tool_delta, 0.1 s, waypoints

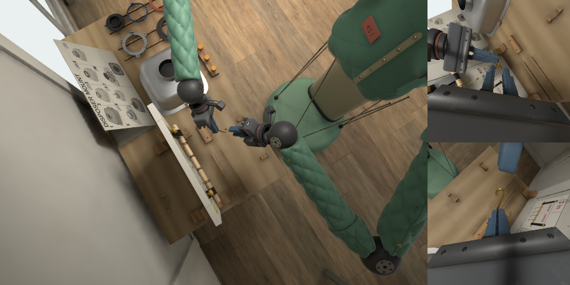R -5 1055 220, 38 80 -46, -15 -44 -89, 3. L 65 1000 200, -67 72 20, 60 67 -43, 17. Base. Camera 1261, -1 99 16, 100 1 0

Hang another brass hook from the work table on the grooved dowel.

R499500500499499498497 L499499532499501499501 B500500500
